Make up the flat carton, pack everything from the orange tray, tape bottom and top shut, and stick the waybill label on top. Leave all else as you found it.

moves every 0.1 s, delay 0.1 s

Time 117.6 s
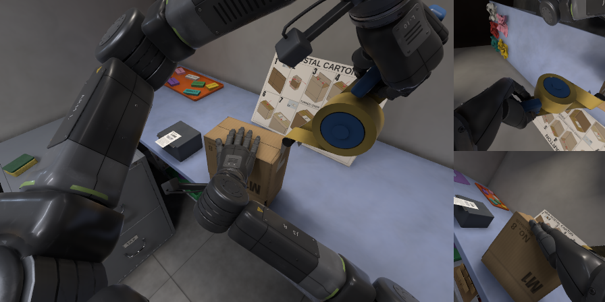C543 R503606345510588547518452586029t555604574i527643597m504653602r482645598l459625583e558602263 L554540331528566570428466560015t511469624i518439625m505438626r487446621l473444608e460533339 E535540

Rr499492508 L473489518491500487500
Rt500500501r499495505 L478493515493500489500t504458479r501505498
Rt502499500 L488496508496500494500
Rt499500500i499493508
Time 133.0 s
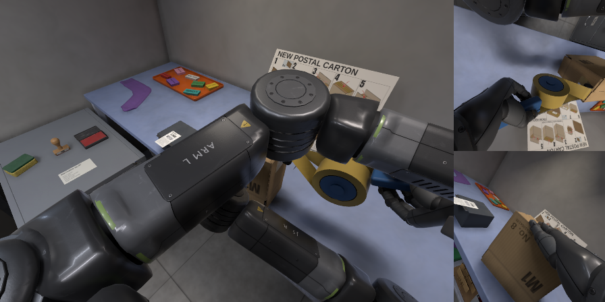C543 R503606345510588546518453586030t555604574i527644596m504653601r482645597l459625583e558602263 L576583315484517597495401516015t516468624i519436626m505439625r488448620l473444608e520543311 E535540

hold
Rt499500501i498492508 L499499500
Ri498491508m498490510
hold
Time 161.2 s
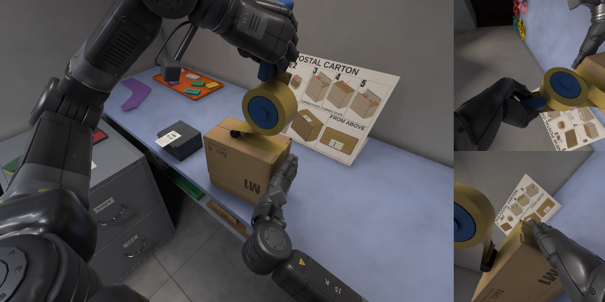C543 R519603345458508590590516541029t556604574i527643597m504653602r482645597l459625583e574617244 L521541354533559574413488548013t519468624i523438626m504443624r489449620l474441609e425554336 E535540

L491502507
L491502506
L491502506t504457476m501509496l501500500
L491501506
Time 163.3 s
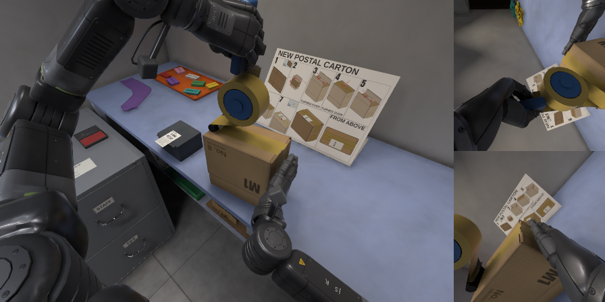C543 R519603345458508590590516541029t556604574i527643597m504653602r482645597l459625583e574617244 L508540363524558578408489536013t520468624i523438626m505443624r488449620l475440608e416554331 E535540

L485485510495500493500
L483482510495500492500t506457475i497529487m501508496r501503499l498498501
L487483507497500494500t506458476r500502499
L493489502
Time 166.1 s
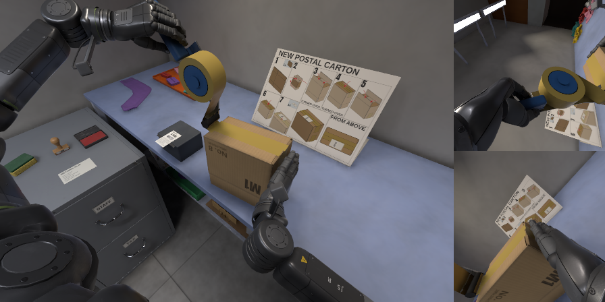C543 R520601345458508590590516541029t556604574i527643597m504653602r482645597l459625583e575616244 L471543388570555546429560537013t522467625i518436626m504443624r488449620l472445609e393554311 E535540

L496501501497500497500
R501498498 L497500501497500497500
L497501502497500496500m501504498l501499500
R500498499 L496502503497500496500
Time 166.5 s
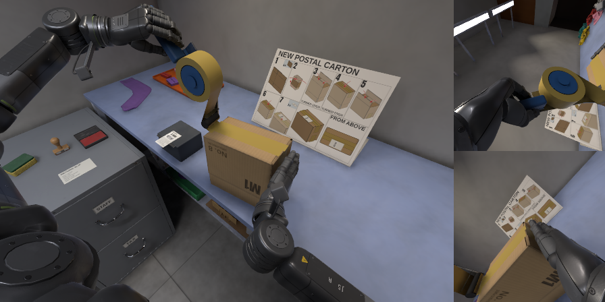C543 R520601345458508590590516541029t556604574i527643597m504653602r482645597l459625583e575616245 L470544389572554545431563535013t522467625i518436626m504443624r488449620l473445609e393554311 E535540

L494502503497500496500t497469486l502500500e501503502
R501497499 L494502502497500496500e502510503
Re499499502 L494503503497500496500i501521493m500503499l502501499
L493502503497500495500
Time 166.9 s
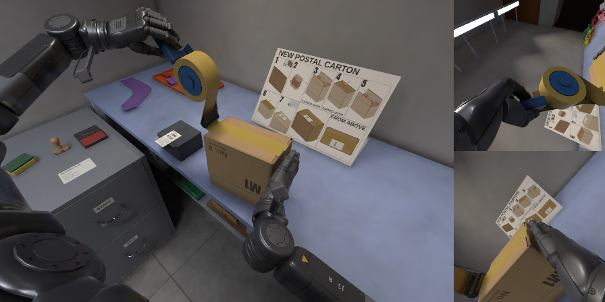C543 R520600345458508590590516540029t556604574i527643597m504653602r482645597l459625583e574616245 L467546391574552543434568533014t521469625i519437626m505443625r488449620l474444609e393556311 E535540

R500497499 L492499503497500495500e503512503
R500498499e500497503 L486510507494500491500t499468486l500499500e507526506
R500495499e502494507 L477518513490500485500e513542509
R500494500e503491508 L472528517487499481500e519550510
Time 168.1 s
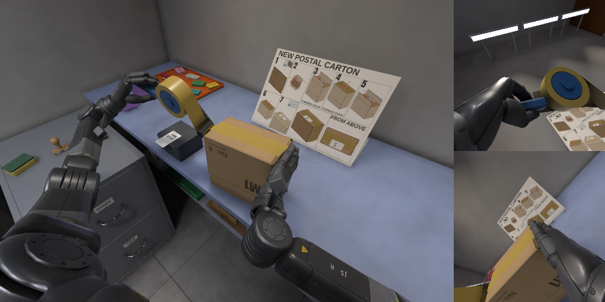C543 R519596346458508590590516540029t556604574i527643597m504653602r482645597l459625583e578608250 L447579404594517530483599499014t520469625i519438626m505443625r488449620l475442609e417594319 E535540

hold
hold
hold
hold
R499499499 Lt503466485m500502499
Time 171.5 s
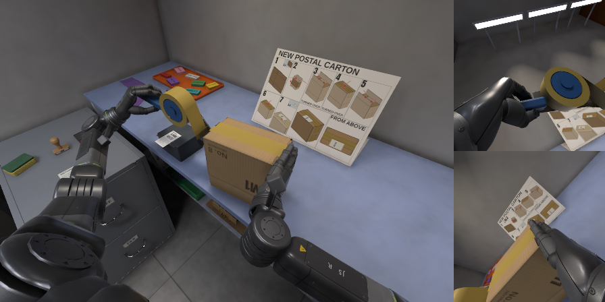C543 R518596346458508590590516540030t556604575i527643597m504654602r482645598l459625583e578608251 L447589405593521530482598488014t521469625i519437626m504443625r488448621l474441609e420599318 E535540

Rm500499500 Le508501504
Ll501500500e515503507
Le518504508
Le518502509
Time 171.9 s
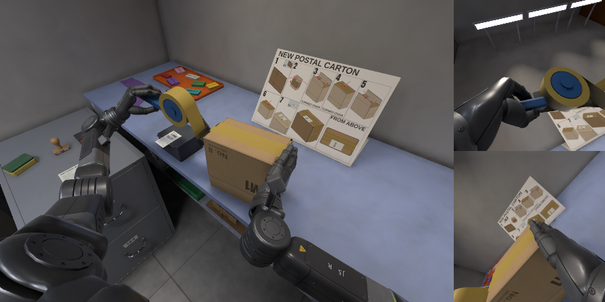C543 R518596346458508590590516540029t555604575i527643597m504653602r482645598l459625583e578608251 L447589405593521531482598488014t521469625i519437626m504443625r488448621l474441609e424600320 E535540

Rm500501500 Le517500509
Le517498510
Le516496510
Le515494510
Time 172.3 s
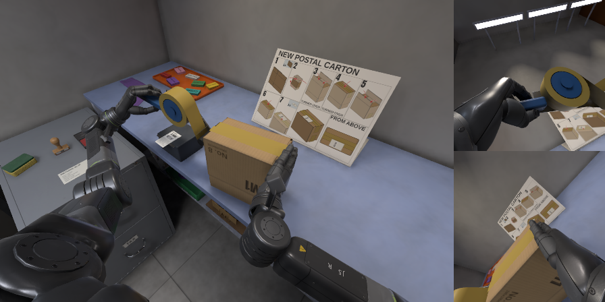C543 R518596346458508590590516540030t555604575i527643597m504654602r482645598l459625583e578608251 L447589405593521531482598488014t521469625i519437626m504443625r488448621l474441609e432600323 E535540

Rm500501499 Le514493511
R503496494 L499493498500500501500e511490511
R512484480m500501498e501515485 L495474501503499506500e502482512
R524470466500501499500e507520476 L490457504505498510500e494478511
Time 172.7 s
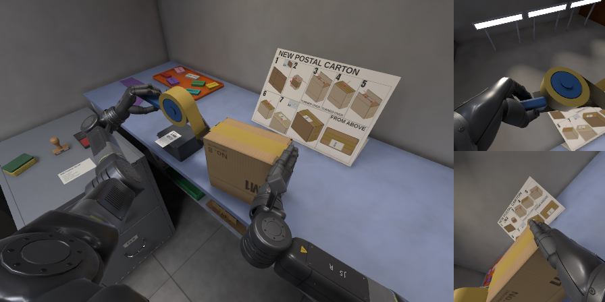C543 R521593341458508590590516540030t555604575i527643597m504654602r482645598l459625583e578610248 L445584406591525532477597490014t521469625i519437626m504443625r488448621l474441609e437596327 E535540

R532464460499500496500e519509479 L490457503501493509500e497489506
R536464462498499493500m500501498e532493487 L493469501495488506500e507506499
R543469469496498488500m500501498e543481487 L497483500490484502500
R551477474494497483500m500502497e552474483 L498491500486480499500
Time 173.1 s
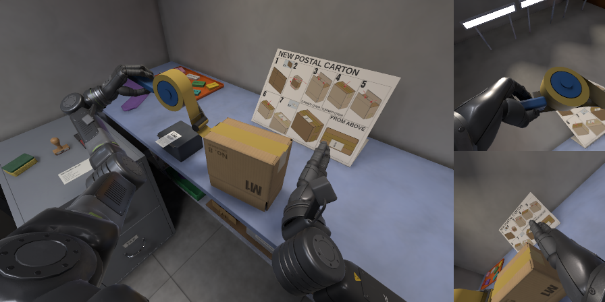C543 R534581329458515590591509541029t555604575i527643597m504651605r482645598l459625583e590610241 L442574408584535542470594482014t521469625i519437626m504442625r488448621l474441609e439597328 E535540

R557481477493496479500e558466476 L500496499484478498500
R559484479492496478500m500503496e558461468 L500498498483477497500
R561485479492495477500e555457459 L500498498483477497500
R560486479492495476500e549455454 L500498498483477496500
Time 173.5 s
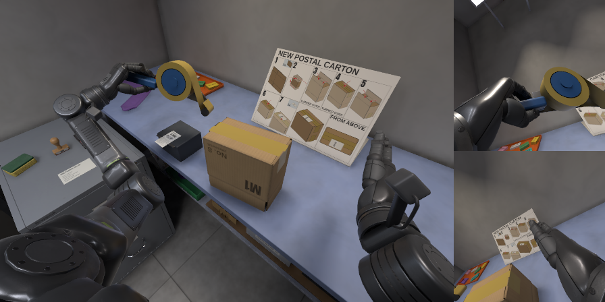C543 R557576321461537584588487546028t555604575i527643597m504651605r482645598l459625583e612595228 L441574409568545557482587453014t521469625i519437626m504442625r488448621l474441609e448608322 E535540

R560486479491496476500e543455449 L500499499483477496500
R560485480491496476500e534454447 L500498499483476497500e524509492
R560486480491496477500e525456445 L500498499483476497500
R560487480492496477500e518460444 L501498500483477497500
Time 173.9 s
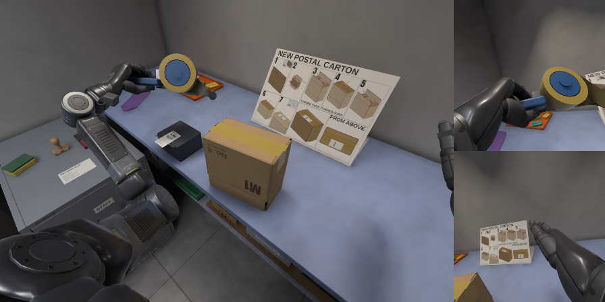C543 R584571312474561575574463556028t555604575i527643597m504651605r482645598l459625583e627577207 L440575409547560565507571430014t522468624i519436626m504442625r488448621l474441609e457612318 E535540

R560487480492496477500e511464447 L501498500483477496500l498499500
R560487480492495476500e504468452 L500498501483477496500
R559487480491495476500e501473455 L500497501484477497500
R558488480491496477500e498478462 L500498501484477497500
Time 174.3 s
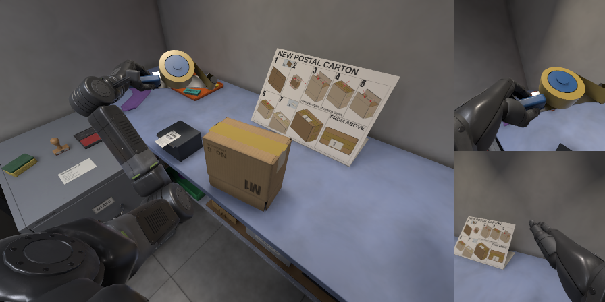C543 R606567305489574567558450564028t555604575i527643597m504651605r482645598l459625583e629563186 L439576410531572562530554422012t524466624i519435626m504441625r488449620l472440609e465610320 E535540

R559488480492496477500e496482467 L500498501483476497500
R559488480492496476500 L500498501483476497500t501470485i501523492m501505498l500501500
R559488480492496476500 L500498502483477498500
R552489482492496478500 L499499502483477498500t498472487m501506497e517477512
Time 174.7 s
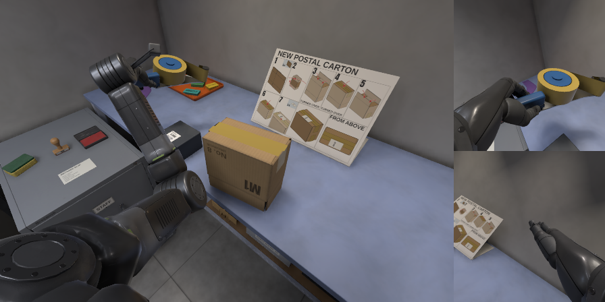C543 R633563296513581556534443575028t555604575i527643597m504651605r482645598l459625583e627557175 L439577411513587548560532427009t530461622i518434627m504441626r488449620l472441609e473602325 E535540

R533493488495498486500 L498499503484477497500t495474488i502525491
L498499503484477497500t493477490l500501500
R501499498 L498499503484477498500t491477490
L498499503484477498500i501527490
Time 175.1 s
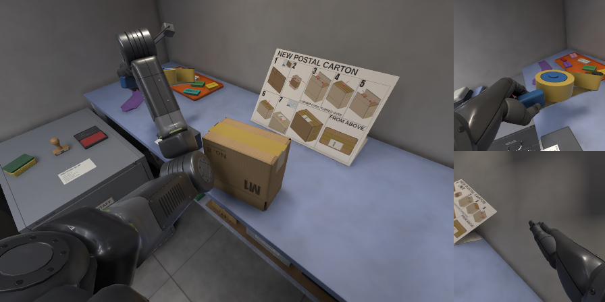C543 R639562294520582554528443577028t555604575i527643597m504651605r482645598l459625583e626556173 L438578412504595531580516442008t530461622i519433627m505442626r488449620l473442609e477591331 E535540

L498499503484477498500
L498499503484477498500t490476489l500501500
L497499503484477498500i498528489
L497499503485479498500
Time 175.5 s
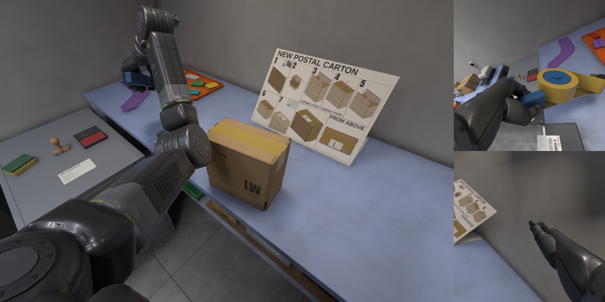C543 R639562294520582554528443577028t555604575i527643597m504651605r482645598l459625583e626556172 L437579413500600504596501472010t528462623i518434627m505441626r488449620l473443609e475575337 E535540

L498498501491486499500t491474488i500526490
Lt490475489i503524491m501507496
hold
L500497499502501500500i502526491
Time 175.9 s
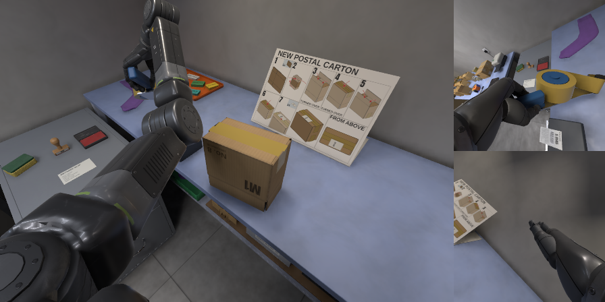C543 R639562294520582554528443577028t555604575i527643597m504651605r482645598l459625583e627556172 L437579413500600498598499480010t527462623i517434627m505441626r488449620l472443609e472567339 E535540

L500498499503501500500
Lt489475489
L500497499502500501500
L500497499
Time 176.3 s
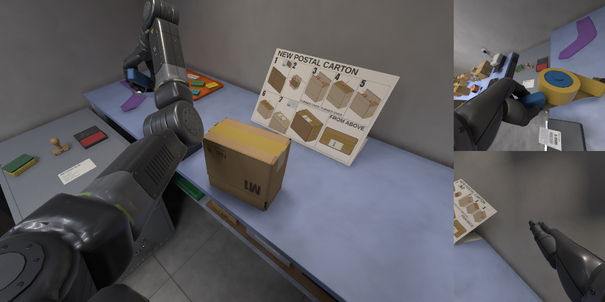C543 R639562294520582554528443577028t555604575i527643597m504651605r482645598l459625583e626556172 L437579413500600500598500480012t524465624i520434627m505441626r488449620l472443609e473568339 E535540

B501504496
B504514485
B508526471
B513538458
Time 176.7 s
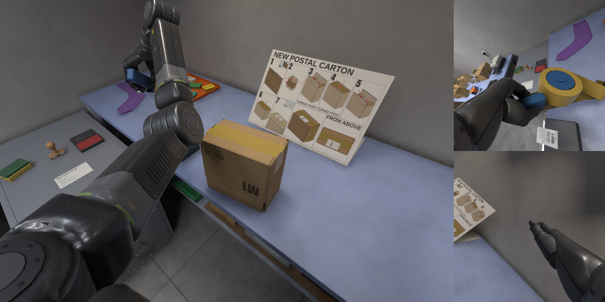C543 R639562294519582554529442577028t555604575i527643597m504651605r482645598l459625583e628556175 L436578414499600500598501480012t524465624i520435627m505441626r488449620l472443609e471568339 E535540

B517548448
B519554441
B520556438
R502500497500500500500 B520556438
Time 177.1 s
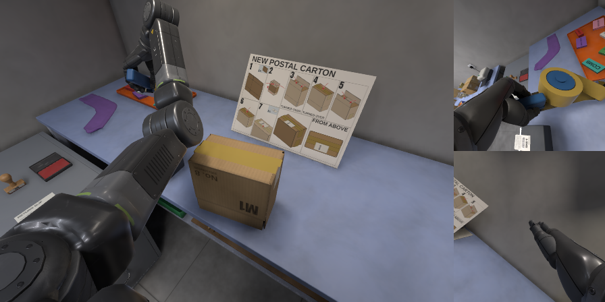C543 R639561294520582554528443577028t555604575i527643597m504651605r482645598l459625583e627556173 L437579413500600500598500480013t524465624i520435627m505441626r488449620l472443609e473568339 E535540

B518551443
B515545450
B511535461
Lt493471486i499524490r500499500 B508523474
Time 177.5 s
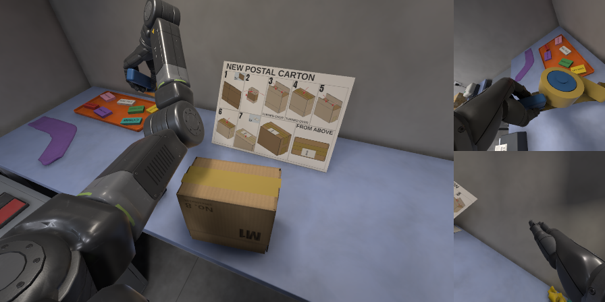C543 R640562293520582554528443577028t555604575i527643597m504651605r482645598l459625583e627556171 L437580412500600499598500480013t523466624i520435627m505441626r488449620l472443609e474568338 E535540

B504510489
Li501523491r500501500
Li503521492
hold
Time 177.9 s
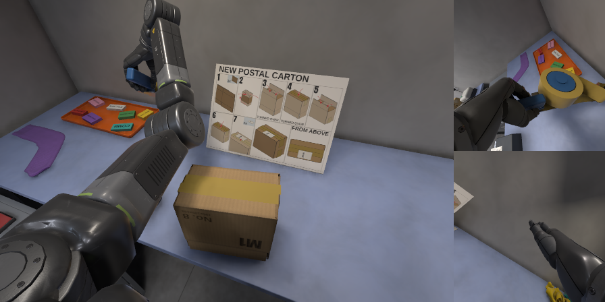C543 R639562293520582554528443577028t555604575i527643597m504651605r482645598l459625583e626556172 L437578413499600500598501480013t521467624i520436626m505441625r488449621l472443609e472569340 E535540

Li500523492r500499500
hold
hold
Lt495470487m500506497r500501500
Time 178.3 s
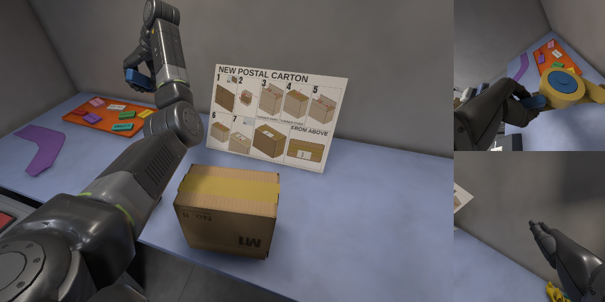C543 R639562294520582554528443577028t555604575i527643597m504651605r482645598l459625583e627556172 L437579413500600500598500480013t521467624i519436626m505441625r488448621l472443609e473568339 E535540

hold
hold
hold
Lr500499500
Le508495500
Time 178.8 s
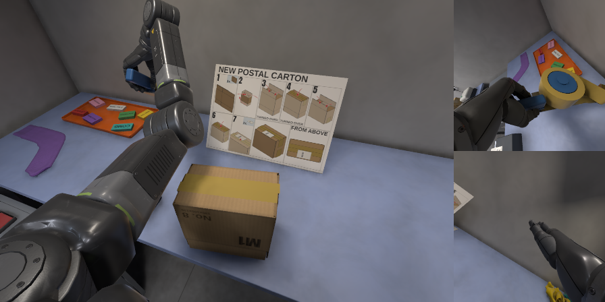C543 R639562294520582554528443577028t555604575i527643597m504651605r482645598l459625583e626556172 L437579413500600500598500480013t521467624i519436626m505441625r488448621l472443609e473568339 E535540

Le517490498
Lt496470486m500507496r500501499e523484497
Le523483496
Le521480496
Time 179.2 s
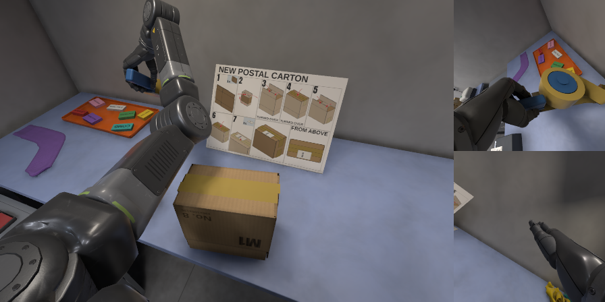C543 R639562294520582554528443577028t555604575i527643597m504651605r482645598l459625583e626556172 L437579413500600500598500480013t521467624i519436626m504441625r488448620l472443609e480563338 E535540

Le518480496
Le516477496
Le514476496
Le512475495
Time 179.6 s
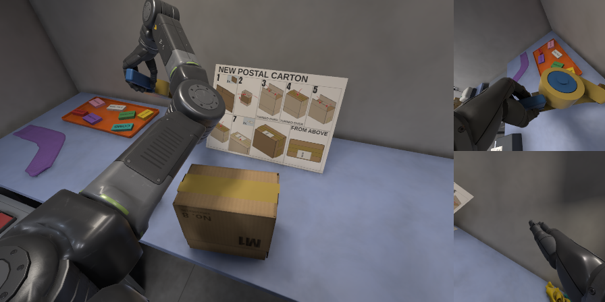C543 R639562294520582554528443577028t555604575i527643597m504651605r482645598l459625583e626556172 L437579413500600500598500480013t521467624i519436626m504441625r488449620l472443609e486554336 E535540

Le509475496
Le506474496
Le504474496
Le502473495
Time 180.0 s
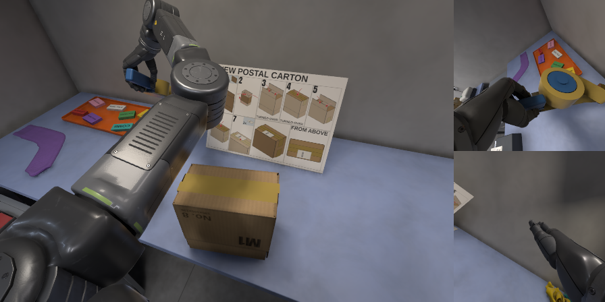C543 R639562294520582554528443577028t555604575i527643597m504651605r482645598l459625583e626556172 L437579413500600500598500480013t521467624i519436627m504441625r488449620l472443609e489543334 E535540

Le498475496
L500497499e495473495
Le494475496
Le494475496
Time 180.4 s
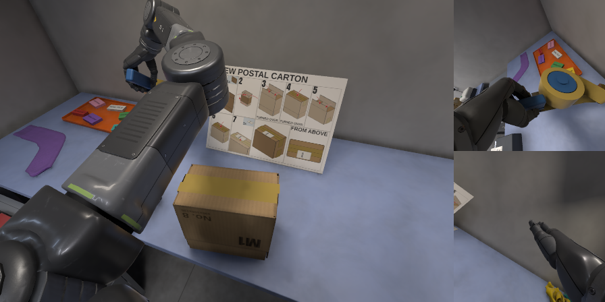C543 R639562294520582554528443577028t555604575i527643597m504651605r482645598l459625583e626556172 L437579413500600500598500480013t521467624i519436627m504441625r488449620l472443609e489540334 E535540

Le494474496
Le494474496
Le494474496
Le494474496
Re499500501 L500498499t497470487e485454493
hold
L504500501
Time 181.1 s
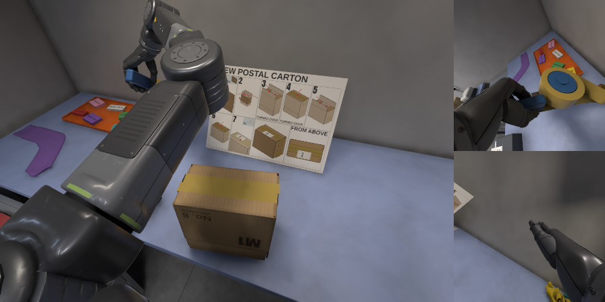C543 R639562294520582554528443577028t555604575i527643597m504651605r482645598l459625583e626556172 L436580412500600499598500481013t522466624i519435627m504441625r488449620l472443609e486530332 E535540

L504519501e505508502
Re500500500 L501540499501500500500e512533505
L500542500
L499532500
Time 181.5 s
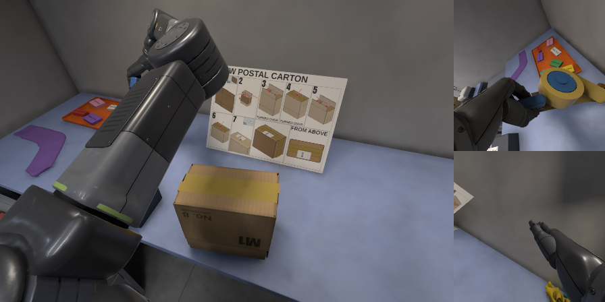C543 R639563294520582554528443577029t555604575i527643597m504651605r482645598l459625583e626557173 L437593413500600500598500480013t522466624i519436627m504441625r488449620l472443609e488538334 E535540

L499524498
L499521495
L498519490
L498517487
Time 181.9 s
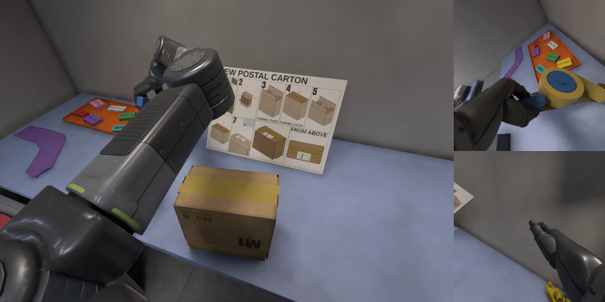C543 R639563294520582554528443577029t555604575i527643597m504651605r482645598l459625583e627557173 L437602412500600500598500480013t522466624i519436627m504441625r488449620l472443609e491544334 E535540

L498509490
hold
hold
hold
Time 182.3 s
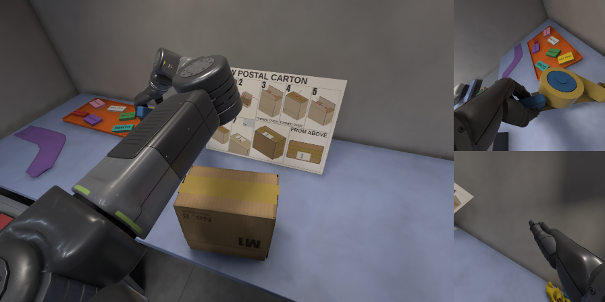C543 R639563294520582554528443577029t555604575i527643597m504651605r482645598l459625583e626557173 L437606410500600500598500480013t522466624i519436627m504441625r488449620l472443609e493544333 E535540

hold
hold
L499498500
L498499500
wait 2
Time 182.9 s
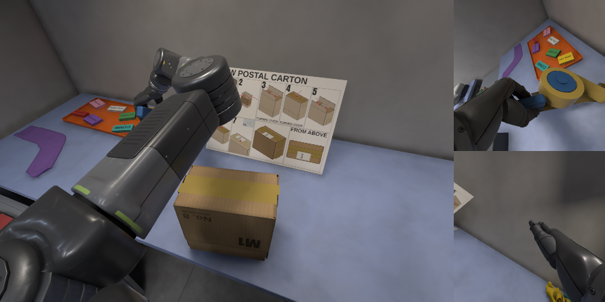C543 R639563294520582554528443577029t555604575i527643597m504651605r482645598l459625583e626557173 L436606410500600500598500480013t522466624i519436627m504441625r488449620l472443609e492545333 E535540

hold
L498508493500500500500t497479492i500516495m501505498e503499499
L497517486t499494498i500505499m500501499
L497523483t500501500i500499500m500499500r500499500l500499500
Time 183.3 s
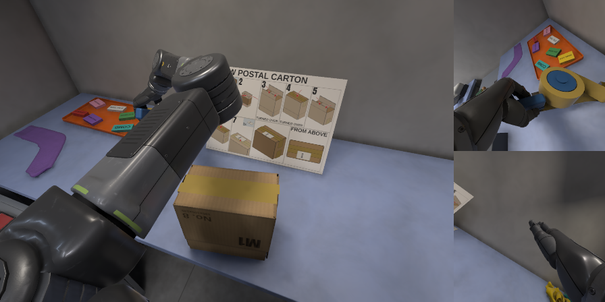C543 R639562294520582554528443577029t555604575i527643597m504651605r482645598l459625583e626557173 L435610406501600501598499480014t523467624i519435627m504440626r488448620l472442609e493543332 E535540

L497523484t499502500i500499500r500499500l500499500
L497525485t499502500i500498500m500498500r500498500l500498500
L496525487t499501500i500497500m500498500r500497500l500498500e505509498
L497525488m500498500l500498500
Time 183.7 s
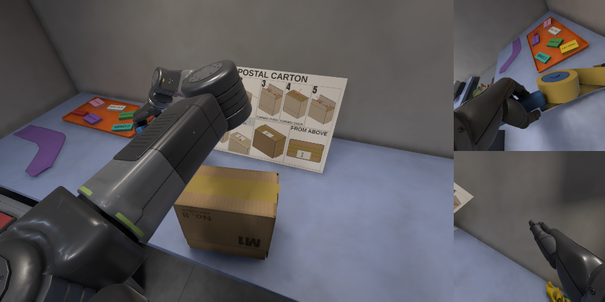C543 R639562294520582554528443577029t555604575i527643597m504651605r482645598l459625583e626557173 L434619401500600500598500480020t522471624i519433627m504439626r488445620l472440609e497547331 E535540

L497524490i500499500
L498523492
L498521494t499498499r500501499
L499521495
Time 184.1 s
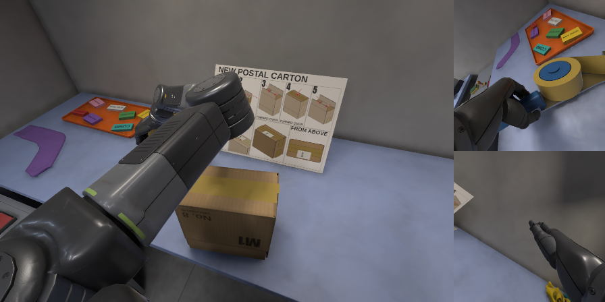C543 R639562294520582554528443577029t555604575i527643597m504651605r482645598l459625583e626557173 L434630398500600500598500480022t522472624i519432627m504438626r487443621l472439609e498552331 E535540

L499519495t499501499i500498500m500496500r500496499l500495500
L499512497t496507500i501495499m500491500r500491499l499488500
Lt494513500i502491499m500487500r500483500l501486501
Lt495510500i502494499r501484501l500488500
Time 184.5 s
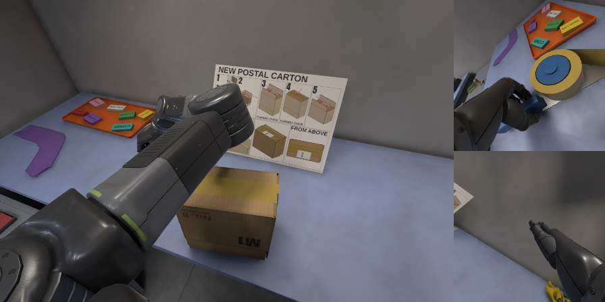C543 R639562294520582554528443577029t555604575i527643597m504651605r482645598l459625583e626557173 L434635397500600500598500480040t517481624i520425626m504427626r487429620l472426610e498556331 E535540

Lt497505500r500490501l501493500
L499499499t499500500r500497501
hold
hold
hold
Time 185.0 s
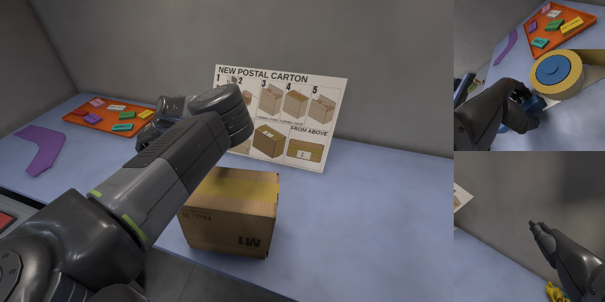C543 R639562294520582554528443577029t555604575i527643597m504651605r482645598l459625583e626557173 L433635397500600500598500480044t515483624i521424625m504424626r488423621l472421609e498556331 E535540

L499480502e500486500
L500461503e501473499
L499449501e503467496
L498449495e504468494
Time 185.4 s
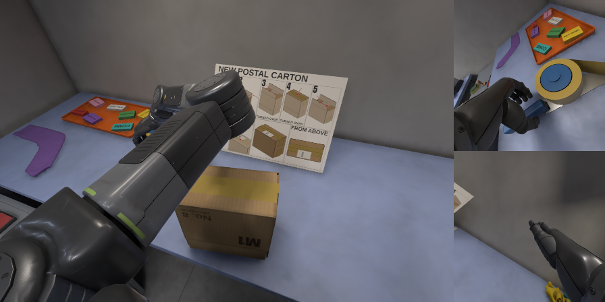C543 R639562294520582554528443577029t555604575i527643597m504651605r482645598l459625583e626557173 L433620398500600501598500480044t515483624i521424625m504424626r488423621l472421609e498547330 E535540

L495446489e506465490
Re500501500 L493446482e503456487
L490444476e498444483
L490447475e490439481
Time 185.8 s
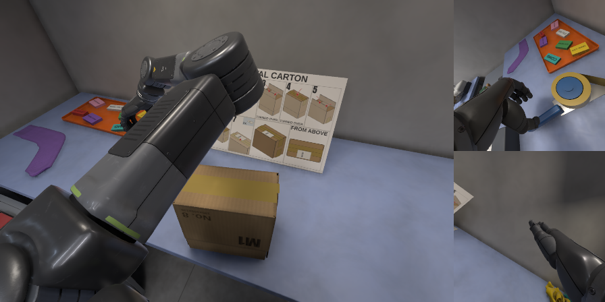C543 R639562294520582554528443577029t555604575i527643597m504651605r482645598l459625583e626557173 L431600392500600501598500480044t515483624i521424625m504424626r488423621l472421609e499529325 E535540

L493466483e491459486
L496486493
L498499499499500500500
hold
